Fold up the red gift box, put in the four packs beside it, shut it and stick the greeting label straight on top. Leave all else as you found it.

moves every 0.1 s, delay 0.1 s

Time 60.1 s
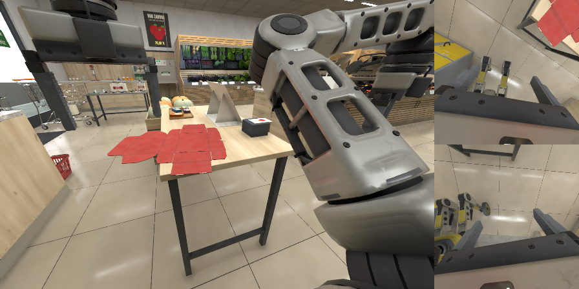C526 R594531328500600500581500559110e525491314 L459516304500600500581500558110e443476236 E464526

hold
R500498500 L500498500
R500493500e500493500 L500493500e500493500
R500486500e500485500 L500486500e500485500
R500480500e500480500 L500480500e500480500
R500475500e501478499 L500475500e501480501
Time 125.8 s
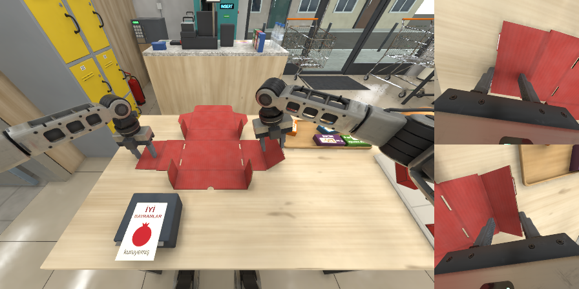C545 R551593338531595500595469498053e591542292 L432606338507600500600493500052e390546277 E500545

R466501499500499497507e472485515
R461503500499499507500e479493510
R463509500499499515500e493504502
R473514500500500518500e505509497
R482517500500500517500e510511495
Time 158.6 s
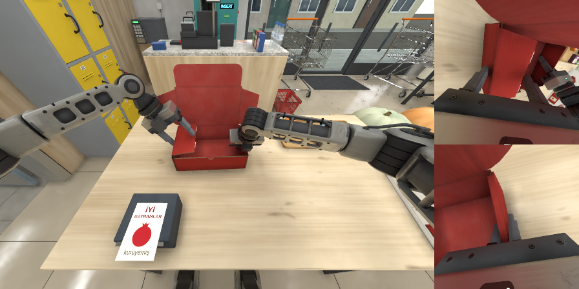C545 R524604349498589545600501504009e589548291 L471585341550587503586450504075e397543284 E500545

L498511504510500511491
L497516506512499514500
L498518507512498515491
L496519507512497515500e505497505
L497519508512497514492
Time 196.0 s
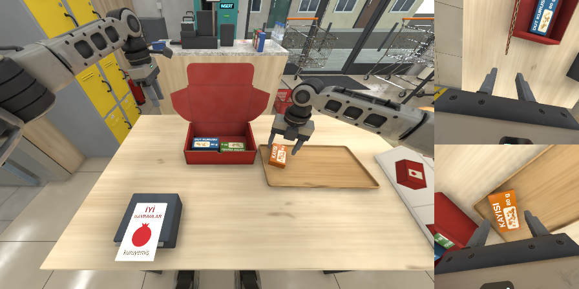C545 R558596336500600500592500461074e606540281 L448563367513599500499500400040e420521299 E500545

R500508500
R500503500500500500496
hold
R500499500500500500496
hold
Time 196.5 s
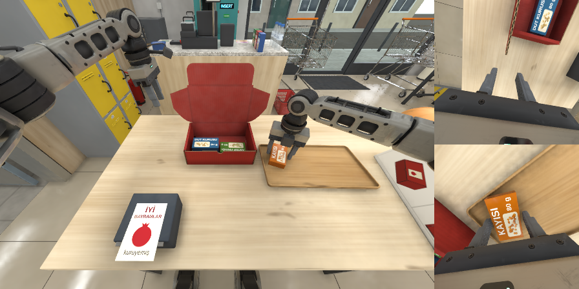C545 R558602336500600500592500461065e605542281 L448563367513599500499500400040e420522299 E500545

R500500500500500500496
R500500500
R500500500500500500496
hold
R500500500500500500496
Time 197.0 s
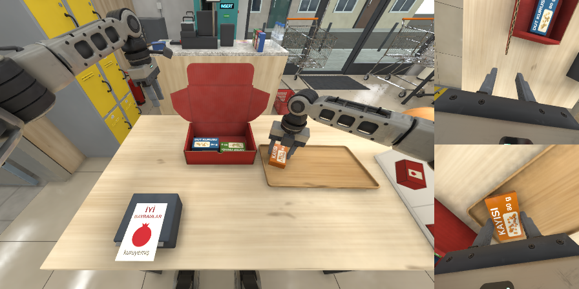C545 R558602336500600500592500461056e605542281 L448563367513599500499500400040e419522299 E500545

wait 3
R500473500
R499447500500499500500
R494438501500491500500
R487447502500482500500
R480465505500474499500
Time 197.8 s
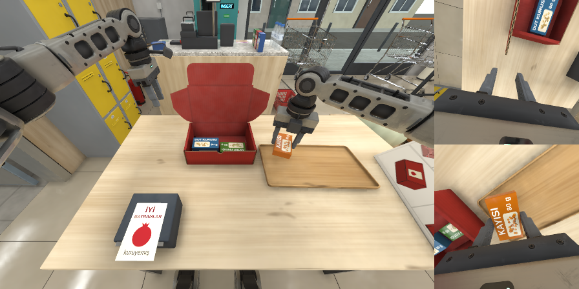C545 R558584336500600500594501466056e606535283 L448563367513599500499500400040e420522299 E500545

R476482505500469499500e483488515
R474493505500466500500
R474498505500466500500
R474501506500466500500
R474502506500466500500
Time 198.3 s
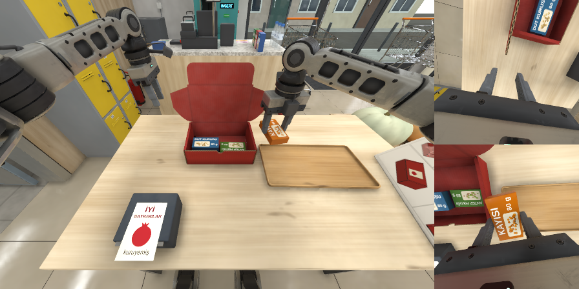C545 R545574339500600500598500522056e597530290 L448563367513599500499500400040e420521299 E500545

R474502505500465500500
R474502505501465500500
R474502505501465500500
R474502505500466500500e478497510
R475502506500466500500e478497509
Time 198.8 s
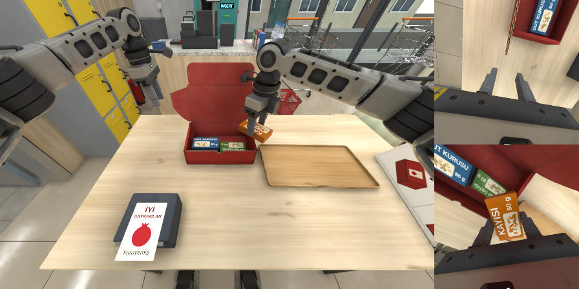C545 R531575342500600501565499576056e586531296 L448563367513599500499500400040e420521299 E500545

R475501506500465500500e478497508
R474502505500465500500e476499508
R475501505500468500500e478499506
R485500503501480500500e488498503
R495500501
